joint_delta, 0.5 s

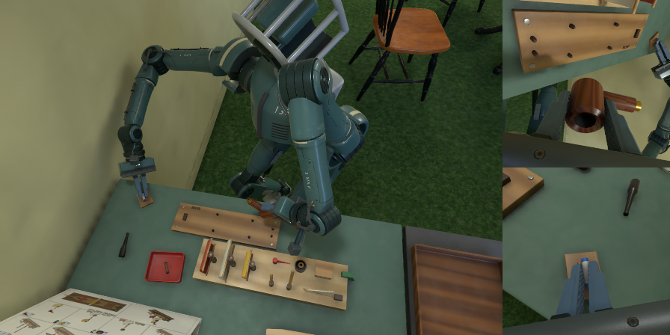R joints 82 57 -96 97 104 -35 123, 552 -178 29, 40 60 -70, 92 -20 35, 7. L joints 156 -11 142 138 65 76 -55, 302 212 155, 14 -67 -73, 40 -63 66, 40. Torso joints 252. Base. Camera 544 471 962, -31 -43 -85, -76 65 -5

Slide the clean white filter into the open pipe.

R594429512491500341564498 L500501500500500500500490 B500500500
